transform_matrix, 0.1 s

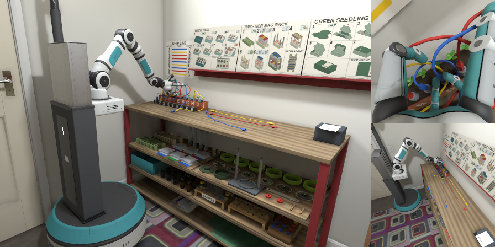R 807 88 914, 93 -15 -33, -35 -6 -94, 49, tips 0 -32 133, 112 -36 130, 13 30 132, -13 30 133, -112 -37 130. Base. Camera -623 -1312 1173, 71 65 -27, 68 -74 2
matrix: -0.118 -0.345 0.931 0.807 -0.987 -0.060 -0.148 0.088 0.107 -0.937 -0.334 0.914; gripper: 0.049; thumb: 0.000 -0.032 0.133; index: 0.112 -0.036 0.130; middle: 0.013 0.030 0.132; ring: -0.013 0.030 0.133; little: -0.112 -0.037 0.130
base: 0.000 0.000 0.000

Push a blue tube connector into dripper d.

matrix: -0.118 -0.351 0.929 0.805 -0.987 -0.061 -0.149 0.087 0.109 -0.934 -0.339 0.908; gripper: 0.050; thumb: 0.000 -0.032 0.132; index: 0.113 -0.036 0.129; middle: 0.004 0.030 0.129; ring: -0.006 0.035 0.132; little: -0.113 -0.037 0.129
